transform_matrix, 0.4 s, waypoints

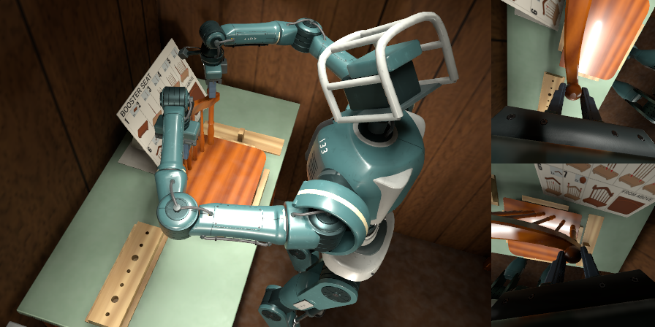R 539 -160 320, 0 0 -100, 58 -82 0, 29. L 492 108 320, 0 -1 -100, -97 -25 0, 28. Base. Camera 35 763 1302, 22 -57 -79, -89 -44 7
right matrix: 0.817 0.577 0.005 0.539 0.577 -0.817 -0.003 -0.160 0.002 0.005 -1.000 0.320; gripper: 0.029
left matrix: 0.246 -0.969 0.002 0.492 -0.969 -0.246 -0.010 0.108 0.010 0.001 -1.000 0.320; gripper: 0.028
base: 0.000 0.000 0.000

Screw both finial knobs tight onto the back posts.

right matrix: 0.949 -0.315 0.006 0.539 -0.315 -0.949 -0.004 -0.161 0.007 0.002 -1.000 0.319; gripper: 0.000
left matrix: -0.624 -0.781 0.004 0.492 -0.781 0.624 -0.005 0.109 0.002 -0.006 -1.000 0.320; gripper: 0.000
